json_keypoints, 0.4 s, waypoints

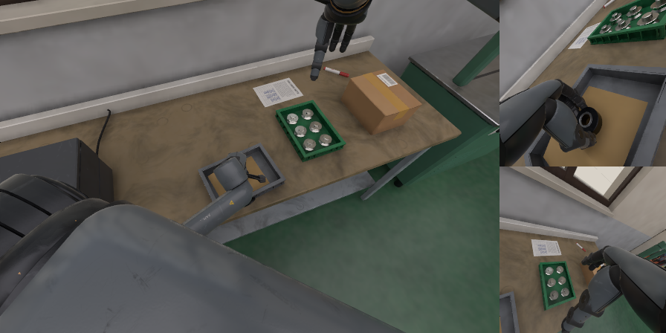R 584 64 1265, 0 0 -100, 100 0 0, 96, tips 17 -13 122, 29 106 123, 6 107 125, -18 107 121. L 450 215 852, 2 0 -100, -92 -39 -1, 38, tips 17 -14 123, 26 -71 124, 6 -66 125, -14 -63 121. Camera 112 28 1546, 47 21 -86, 41 -91 0
{"right": {"points": [584.0, 64.4, 1385.1, 525.9, 64.3, 1265.1, 641.9, 64.4, 1265.0], "thumb": [16.8, -12.7, 121.9], "index": [29.1, 106.0, 123.5], "middle": [5.6, 107.0, 124.6], "ring": [-18.0, 106.8, 121.1]}, "left": {"points": [448.4, 215.8, 972.4, 423.6, 203.9, 852.0, 476.9, 226.7, 852.7], "thumb": [17.0, -13.8, 123.4], "index": [25.7, -70.5, 124.3], "middle": [5.6, -66.1, 124.7], "ring": [-14.0, -63.3, 121.4]}}

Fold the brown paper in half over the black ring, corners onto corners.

{"right": {"points": [583.7, 64.8, 1385.0, 525.6, 64.8, 1265.0, 641.6, 64.9, 1265.0], "index": [29.1, 105.9, 123.5]}, "left": {"points": [419.7, 237.5, 996.9, 401.3, 228.3, 876.7, 441.8, 245.7, 877.2], "thumb": [18.7, -31.5, 120.5], "index": [24.7, -60.7, 121.8], "middle": [5.6, -59.4, 122.1], "ring": [-14.2, -63.3, 121.4]}}
